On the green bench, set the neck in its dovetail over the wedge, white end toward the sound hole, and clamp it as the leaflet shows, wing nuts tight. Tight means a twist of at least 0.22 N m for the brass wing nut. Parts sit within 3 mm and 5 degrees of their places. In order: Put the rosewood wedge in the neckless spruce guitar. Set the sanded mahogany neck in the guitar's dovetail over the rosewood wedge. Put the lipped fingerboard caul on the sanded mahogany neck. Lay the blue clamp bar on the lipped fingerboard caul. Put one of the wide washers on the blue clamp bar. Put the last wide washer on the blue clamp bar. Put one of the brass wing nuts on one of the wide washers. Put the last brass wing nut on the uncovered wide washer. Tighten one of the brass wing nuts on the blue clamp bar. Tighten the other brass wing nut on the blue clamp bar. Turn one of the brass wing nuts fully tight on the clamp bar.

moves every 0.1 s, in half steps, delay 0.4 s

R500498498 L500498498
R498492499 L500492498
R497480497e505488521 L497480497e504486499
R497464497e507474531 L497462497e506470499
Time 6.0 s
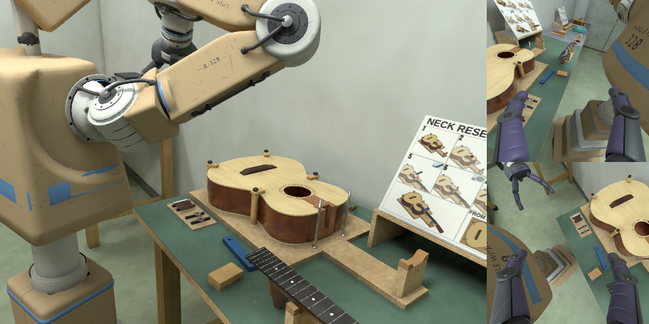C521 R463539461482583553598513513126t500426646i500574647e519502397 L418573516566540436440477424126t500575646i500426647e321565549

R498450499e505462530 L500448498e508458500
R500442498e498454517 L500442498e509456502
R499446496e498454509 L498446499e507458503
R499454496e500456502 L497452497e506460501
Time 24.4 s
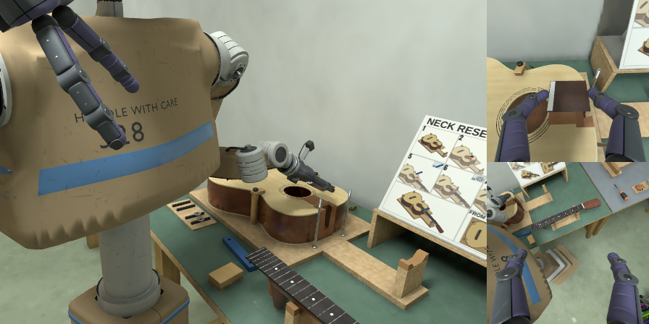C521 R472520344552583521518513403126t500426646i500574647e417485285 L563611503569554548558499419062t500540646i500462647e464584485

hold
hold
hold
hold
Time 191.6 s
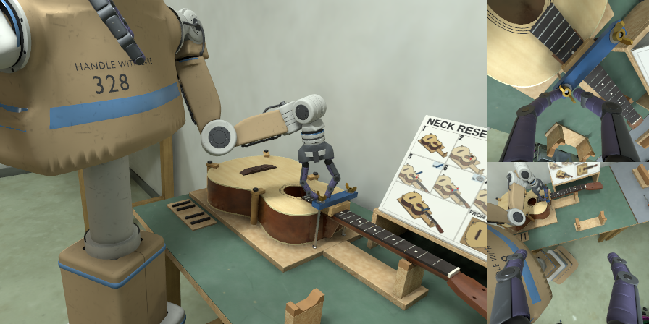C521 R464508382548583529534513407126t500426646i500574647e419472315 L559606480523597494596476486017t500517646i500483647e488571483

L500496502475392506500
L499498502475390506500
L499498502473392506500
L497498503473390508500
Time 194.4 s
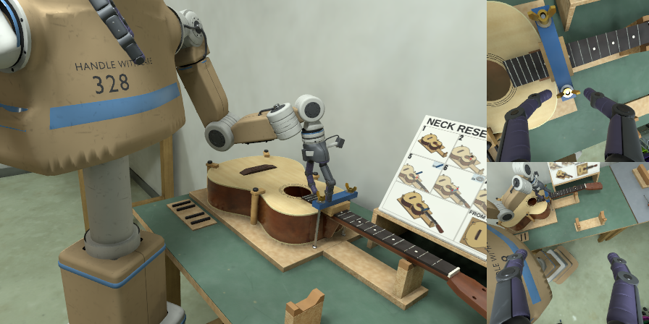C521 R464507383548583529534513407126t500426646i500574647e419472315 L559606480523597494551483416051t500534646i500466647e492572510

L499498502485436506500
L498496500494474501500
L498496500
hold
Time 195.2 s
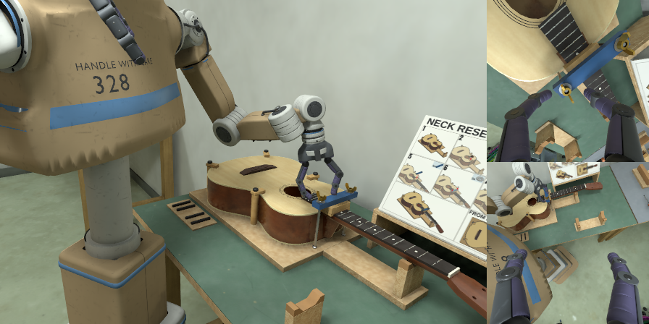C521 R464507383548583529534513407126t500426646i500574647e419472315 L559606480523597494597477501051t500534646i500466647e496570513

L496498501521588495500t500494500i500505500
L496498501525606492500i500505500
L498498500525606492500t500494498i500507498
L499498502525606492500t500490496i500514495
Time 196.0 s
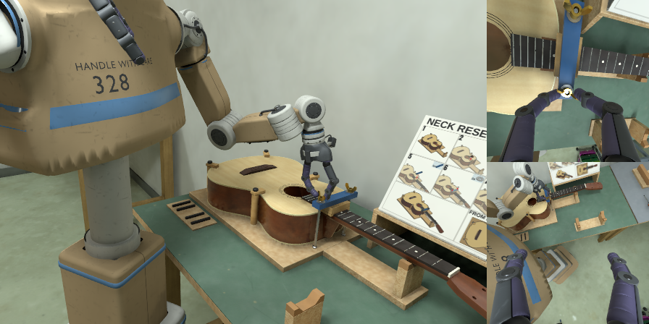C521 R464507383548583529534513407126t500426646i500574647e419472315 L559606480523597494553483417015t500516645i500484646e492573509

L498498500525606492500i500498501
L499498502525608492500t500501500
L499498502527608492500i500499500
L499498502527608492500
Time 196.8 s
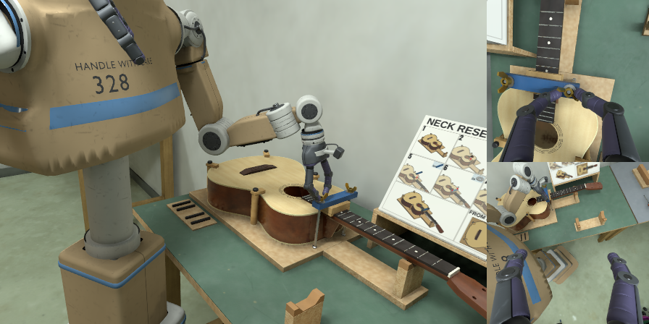C521 R464507382548583529534513407126t500426646i500574647e419472315 L559606480524597494418517445020t500518646i500482647e486575503

L499498504525606492500i500502499
L499498502525608492500t500499500
L499498502525606494500
L500498502525606494500t500499500i500502500
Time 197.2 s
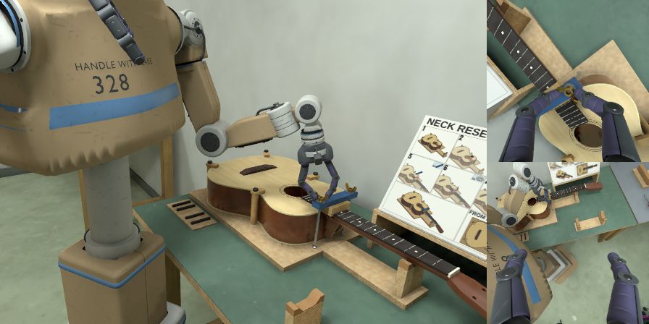C521 R464507382548583529534513407126t500426646i500574647e419472315 L559606480524597494406524522020t500518646i500482647e484575499

L499498502525606494500i500503500
L499498502527608492500
L499498502527606492500
L499498502527608492500t500498499i500502499
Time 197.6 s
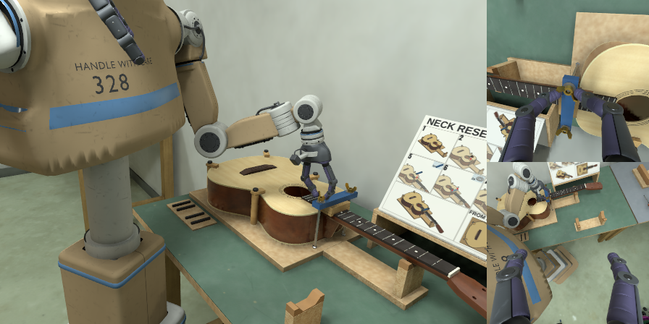C521 R464507383548583529534513407126t500426646i500574647e419472315 L559606480523597493450518584019t500518646i500482647e484575495

L499498502525606494500i500502499
L499498502525608494500
L499498502525606494500
L497498503525606492500
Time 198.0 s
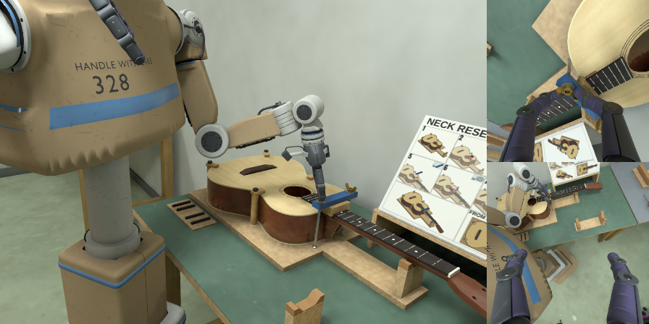C521 R464507382548583529534513407126t500426646i500574647e419472315 L559606480524597494525500597018t500518646i500483647e484574491

L497498503527608492500
L499498502527606492500
L499498502527606494500
L499498502525606494500t500499500
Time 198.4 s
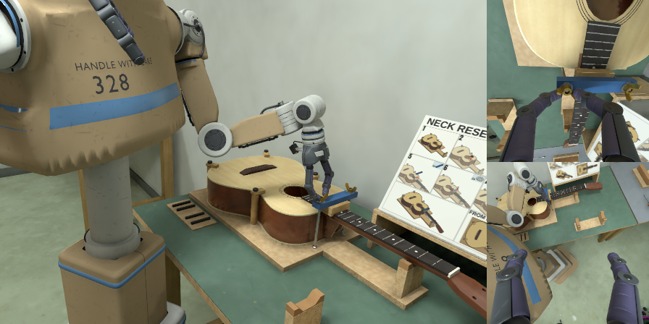C521 R464508382548583529534513407126t500426646i500574647e419472315 L559606480523597493585484550017t500517646i500484646e486572486

L499498502521592495500
L499498502504520499500i500500501
L499498502486446503500
L499496502486440503500
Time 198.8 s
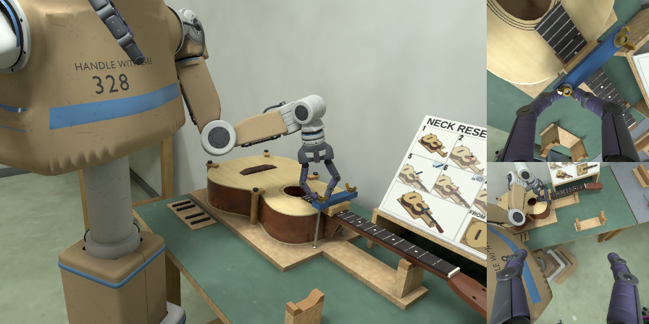C521 R464507382548583529534513407126t500426646i500574647e419472315 L559607480523597494594476474016t500517646i500484646e488570483

L499496502494472501500t500501500
L499498502i500500499
hold
L499498502498494500500t500505500i500495500
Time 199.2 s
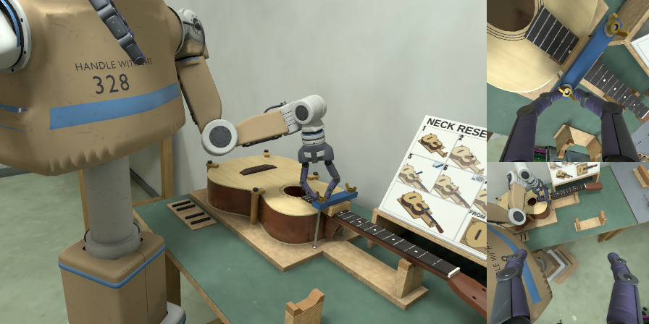C521 R464507383548583529534513407126t500426646i500574647e419472315 L559607480523597494596477484016t500516646i500484647e488571483

L499494502488458503500t500515500i500485500
L497492503479418505500e497502507
L497492503475396506500i500489500e494504512
L499494502475392506500e496508517
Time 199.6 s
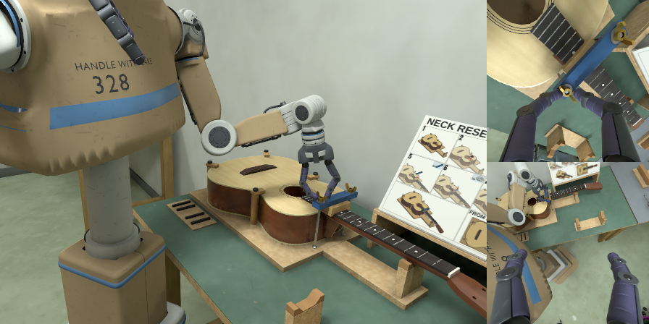C521 R464507382548583529534513407126t500426646i500574647e419472315 L559607480523597494597477488018t500518646i500483646e488571484

L499496502475392506500
L499498502473392506500
L499498502473390508500
L499498502473392508500
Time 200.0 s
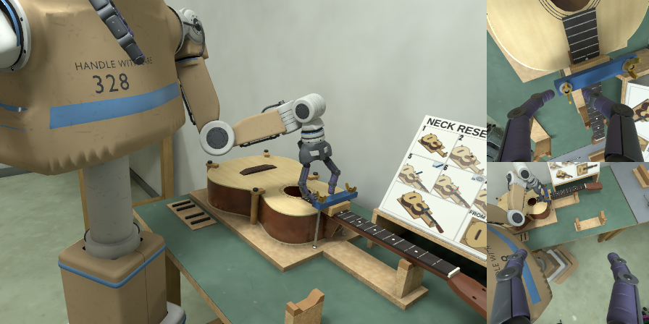C521 R464507382548583529534513407126t500426646i500574647e419472315 L559606480523597494583484554046t500532646i500470647e486572486

L498498500473394506500
L499498502475394506500
L499498502475392506500
L499498502473390506500
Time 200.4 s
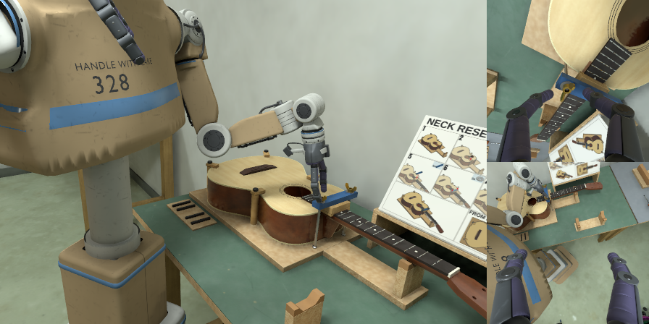C521 R464507383548583529534513407126t500426646i500574647e419472315 L559606480523597494520502598047t500532646i500469647e485574490

L498496500473392506500
L499498502473392508500
L499498502473394508500
L499498502475394506500
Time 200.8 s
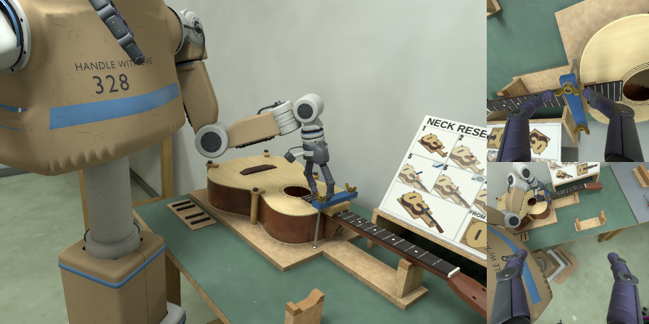C521 R464507383548583529534513407126t500426646i500574647e419472315 L559606480524597494446518582047t500532646i500469647e484575495

L498498500475392506500
L499498502473392506500
L499498502473392506500
L496496501475392506500
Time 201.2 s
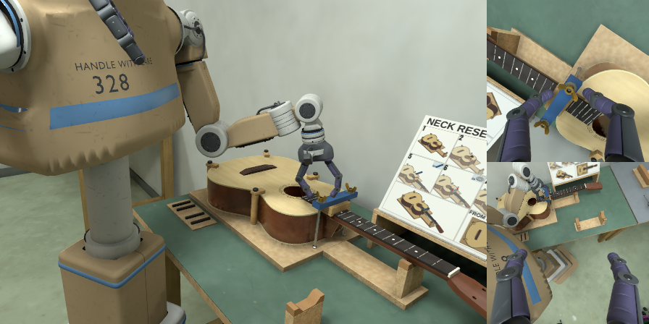C521 R464507382548583529534513407126t500426646i500574647e419472315 L559606480523597494404524517047t500532646i500469647e485575499

L496498501475390508500
L499498502473394506500
L500498502473392506500
L499496502475392506500
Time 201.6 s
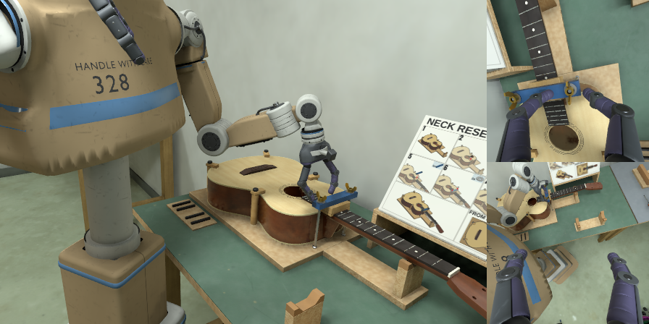C521 R464507383548583529534513407126t500426646i500574647e419472315 L559606480524597494422516440047t500532646i500469647e486575504

L498496500475392508500
L499498502473392506500
L499498502473394506500
L497498503473392508500
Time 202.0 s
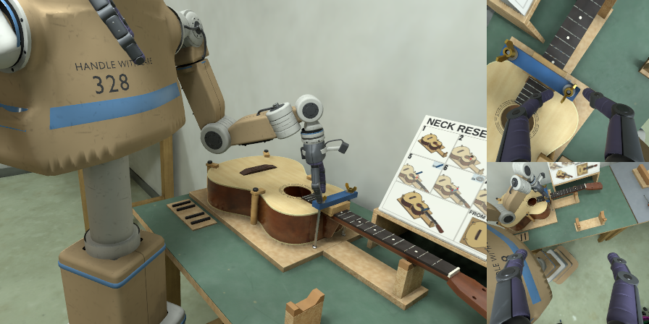C521 R464507383548583529534513407126t500426646i500574647e419472315 L559606480523597494486498401047t500532646i500469647e489574507

L498496500475392508500
L498496500475392508500
L498498500473392508500
L498498500475398508500
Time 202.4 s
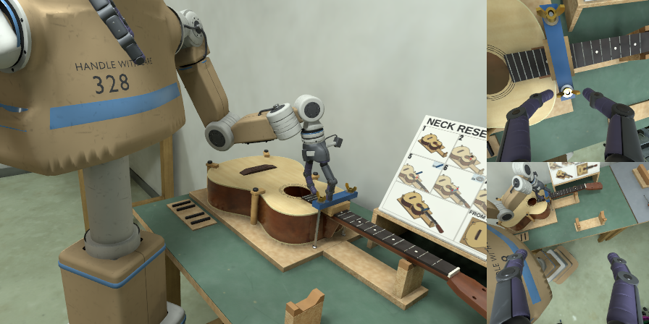C521 R464507383548583529534513407126t500426646i500574647e419472315 L559606480523597494559481422047t500532646i500469647e492573510

L499498502484434504500
L499496502494474501500
hold
hold
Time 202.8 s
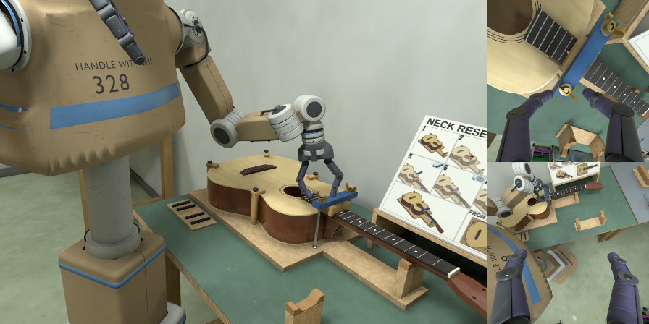C521 R464507383548583529534513407126t500426646i500574647e419472315 L559606480523597494597477489047t500532646i500469647e496571512

hold
L498498500
hold
L498500499
hold
